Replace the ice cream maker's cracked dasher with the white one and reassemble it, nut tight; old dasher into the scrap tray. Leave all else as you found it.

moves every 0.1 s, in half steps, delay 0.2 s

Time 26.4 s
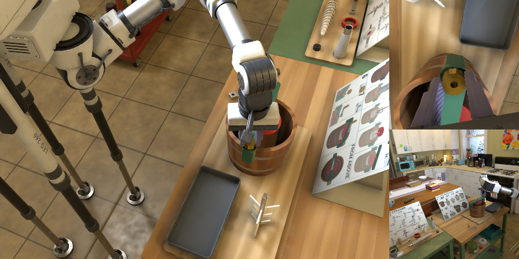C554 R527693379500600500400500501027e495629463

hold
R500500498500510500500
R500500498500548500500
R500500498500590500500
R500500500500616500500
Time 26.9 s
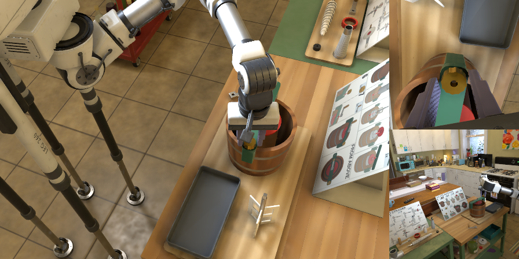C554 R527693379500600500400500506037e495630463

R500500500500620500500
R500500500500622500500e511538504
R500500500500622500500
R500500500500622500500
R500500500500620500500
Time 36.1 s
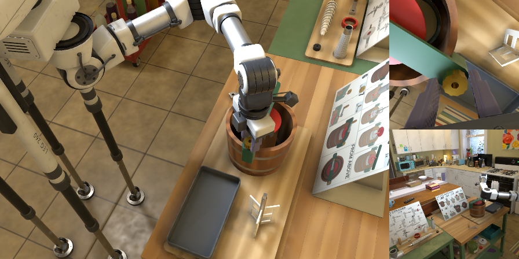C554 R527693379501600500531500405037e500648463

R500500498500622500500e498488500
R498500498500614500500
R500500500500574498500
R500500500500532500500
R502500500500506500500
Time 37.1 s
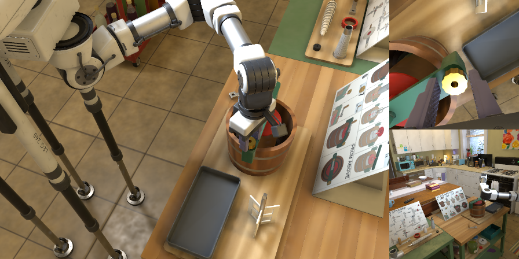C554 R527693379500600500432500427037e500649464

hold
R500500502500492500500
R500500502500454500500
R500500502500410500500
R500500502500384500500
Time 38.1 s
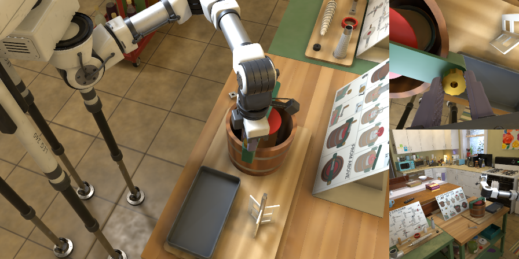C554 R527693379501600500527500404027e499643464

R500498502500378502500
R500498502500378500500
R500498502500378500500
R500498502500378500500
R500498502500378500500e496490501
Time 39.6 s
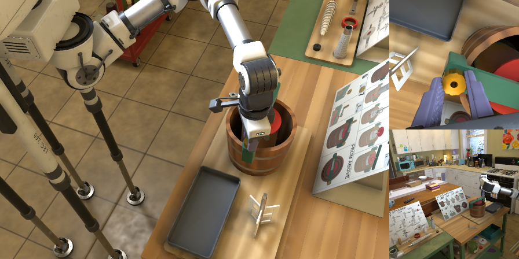C554 R527693379500600500472499596027e496631462

R500498502500380500500e499504504
R500498502500378500500
R500498500500386500500
R500498500500424500500
Re498496500
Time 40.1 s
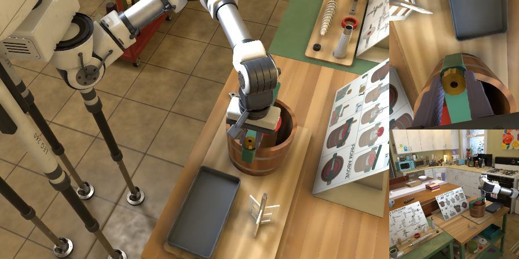C554 R527693379500600500403500524027e495631463

hold
hold
R500498502500500500510
hold
hold
hold
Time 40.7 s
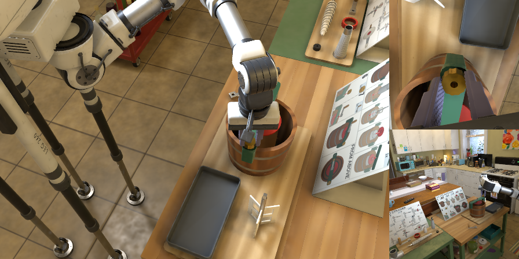C554 R527693379500600500400500501027e494629463

R500500500
hold
R500500498500508500500
R500500500500544500500
R500500500500582500500
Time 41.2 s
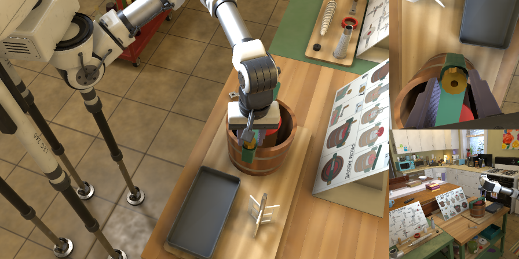C554 R527693379500600500400500502037e494629463

R500502500500606500500
R500500500500612500500
R500500500500612500500
R500500500500612500500
R500500500500612500500
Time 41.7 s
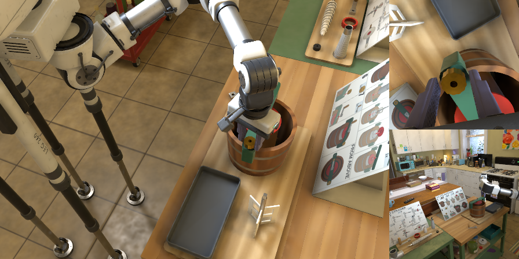C554 R527693379499600500429500570037e496634463

R500500500500612498500e509534503
R500500500500612498500
R500500500500612500500
R500500500500612500500
R500502500500612500500
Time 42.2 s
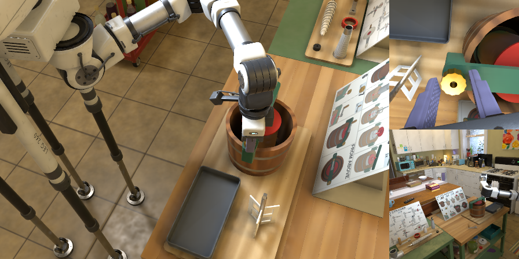C554 R527693379500600500517500599037e498642464

R500500500500612500500
R500500500500612500500
R500500500500610500500
R500500500500612500500e500504502
R500500500500612500500e498490500
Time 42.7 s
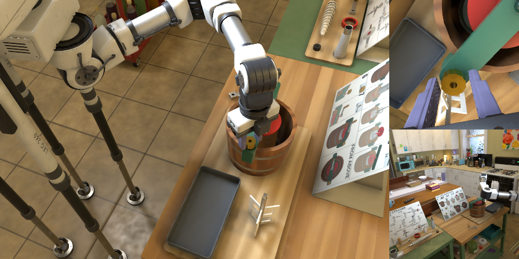C554 R527693379500600501591500542037e500647463

R500500500500612500500
R500500500500612500500
R500500500500604500500
R500500500500568498500
R500500500500528500500
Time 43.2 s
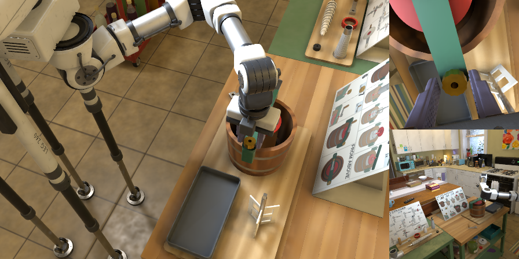C554 R527693379500600500586500449037e500648463

R500500500500506500500
R500500500500500500463
hold
R500500500
hold
hold
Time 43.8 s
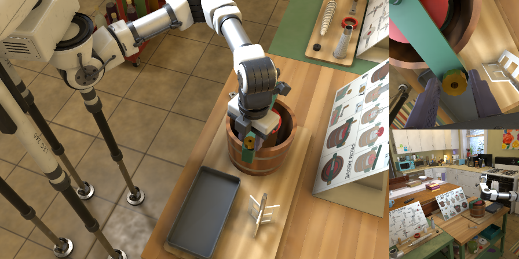C554 R527693379501600500574500432037e500650463

hold
hold
hold
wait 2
R500500500500494500500
R500500500500458500500
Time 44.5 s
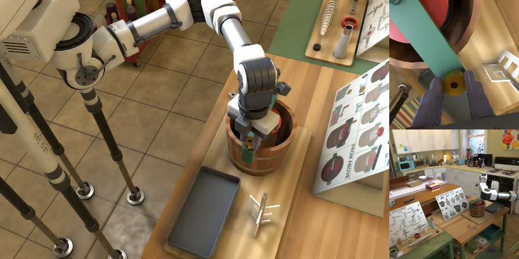C554 R527693379501600500574500432027e500650463

R500500500500416500500
R500500500500392500500
R500500500500388502500
R500500500500388502500
R500500500500388500500
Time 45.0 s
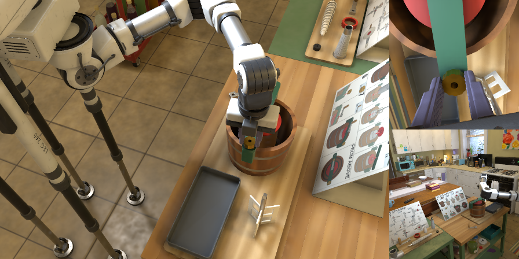C554 R527693379501600501598499482027e500647463

R500500500500388500500
R500500500500388500500
R502500500500388500500e494478501
R502500500500388500500
R502500500500388500500
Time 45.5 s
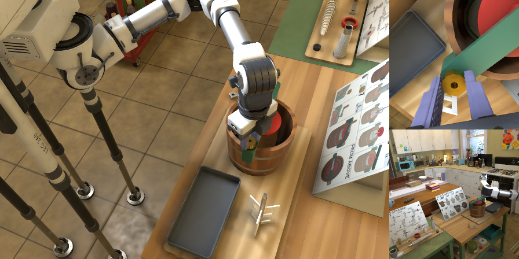C554 R527693379500600501570499571027e498640463

R502500500498388500500
R502498502498388500500
R502498502500388500500
R502496502500388500500e492480501
R502496502500388500500e501506504
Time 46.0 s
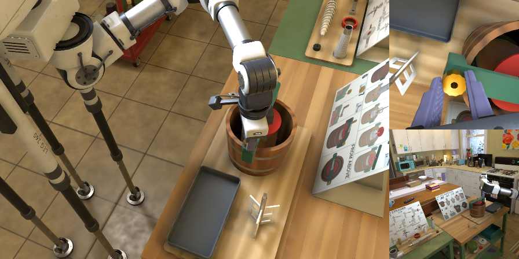C554 R527693378499600500482500598027e496633463

R502494502500388500500
R502494502500388500500
R500494502500388500500
R500498502500396500500e489470496
R502498502500430500500
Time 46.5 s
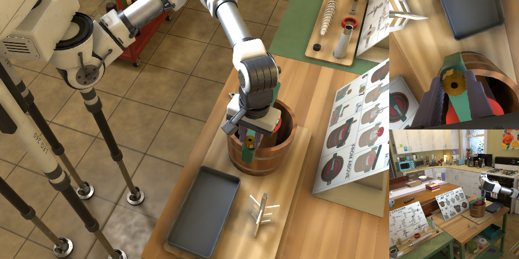C554 R527692378499600499409500541027e495630463

hold
hold
hold
R500476500e505516503
R500452500e505514503
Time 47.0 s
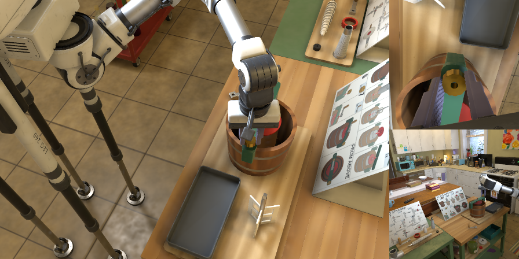C554 R527692379500600499400500502027e493626462

R500436500e498496500
R500440500e493480495
R498460500
hold
R500498500
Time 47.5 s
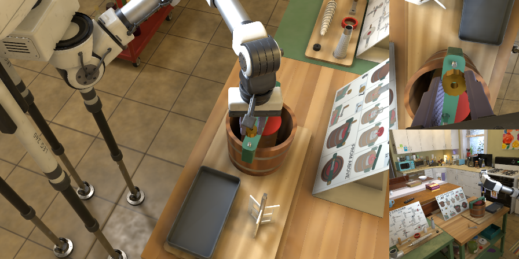C554 R527680379500600499400500502027e493626462

hold
hold
R507498529500512500500
R516498562500524500500
R523500591500532500500
R525500601500538500500
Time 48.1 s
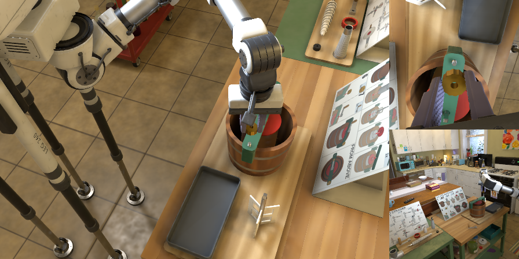C554 R527679380500600499400500504027e492625463

R528502605502540500500
R528506605502540500500e465536560
R528510605502540500500
R528514605500542500500
R528518605500542500500
